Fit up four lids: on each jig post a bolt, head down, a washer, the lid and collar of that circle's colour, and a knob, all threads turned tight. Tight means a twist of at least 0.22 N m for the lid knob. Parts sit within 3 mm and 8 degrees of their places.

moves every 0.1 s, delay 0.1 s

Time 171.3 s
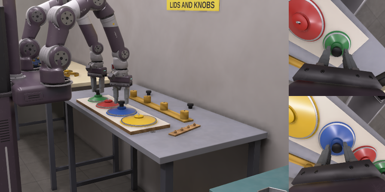C514 R473616681499600500401500515040e447498661 L438616741499600500410499545040e405499729

R499499499500446500500 L500499500500446500500
R499499499500446500500 L499499500500446499500
R499499500500446500500 L499499500500446499500
R499499500500447500500 L499499500500447500500
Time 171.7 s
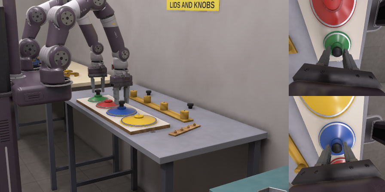C514 R473616681499600500422499438040e447497661 L438616741500600500406499465040e405499730

R500500500500447500500 L499499500500447500500
R500500500500446500500 L500500499500446500500
R499499499501447500500 L500500499500447500500
R499499499501450500500 L499499500500450500500
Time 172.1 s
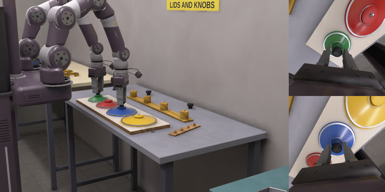C514 R473617682499600499492499400040e447498661 L438616741499600500462500408040e405499730

R499499500500470499500 L499499500500469500500
R499499500500490499500
R499499500500498500500
R500499499500500500485 L499499499500500500485
